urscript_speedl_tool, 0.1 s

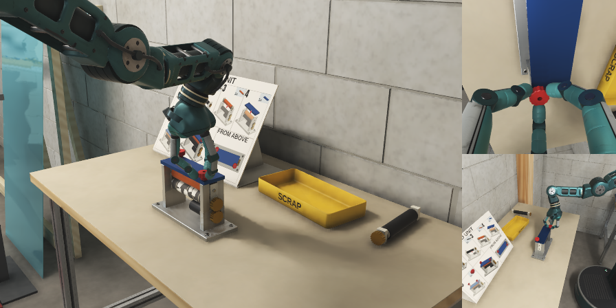R -60 402 1031, 19 98 3, 97 -20 14, 23, tips 0 -19 152, 17 10 152, -18 10 152. Base. Camera 552, 0 33 94, 100 0 0

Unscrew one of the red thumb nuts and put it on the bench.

speedl(in_tool([0.007, -0.002, -0.001, 0.02, 0.43, -2.16]), a=5)
rq_move(241)
set_thumb([0.000, 0.000, 0.000])
set_index([0.000, 0.000, 0.000])
set_middle([0.000, 0.000, 0.000])
set_base([0.000, 0.000, 0.00])
